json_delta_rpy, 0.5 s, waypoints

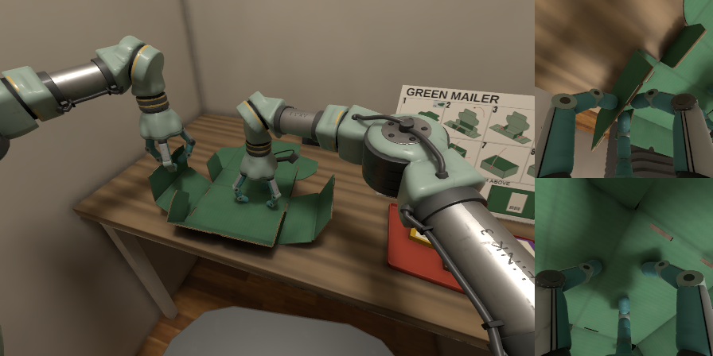R 557 101 815, 1 1 -100, -99 12 -1, 62, tips 0 -43 145, 31 18 144, -34 20 144. L 545 318 908, 0 -3 -100, 80 -60 2, 20, tips 0 18 133, 16 -9 133, -15 -9 133. Base. Head 8 38. Camera 107 14 1246, 77 11 -62, 14 -99 0

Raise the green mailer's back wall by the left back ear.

{"right": {"position": {"x": -1.6, "y": -0.4, "z": -15.1}, "rotation": {"roll": -0.2, "pitch": 0.8, "yaw": 0.3}, "grip": 0.56, "thumb": {"thumb_x": 0.0, "thumb_y": -4.2, "thumb_z": 1.1}, "index": {"index_x": 9.6, "index_y": 6.2, "index_z": 3.0}, "middle": {"middle_x": -6.7, "middle_y": 3.2, "middle_z": 2.1}}, "left": {"position": {"x": 2.7, "y": 16.5, "z": 24.1}, "rotation": {"roll": -3.3, "pitch": 0.6, "yaw": 0.0}, "grip": 0.23, "thumb": {"thumb_x": 0.0, "thumb_y": 5.9, "thumb_z": -0.2}, "index": {"index_x": 5.3, "index_y": -3.1, "index_z": 0.4}, "middle": {"middle_x": -5.1, "middle_y": -3.7, "middle_z": -0.1}}, "head": {"pan": 0.1, "tilt": 0.0}}
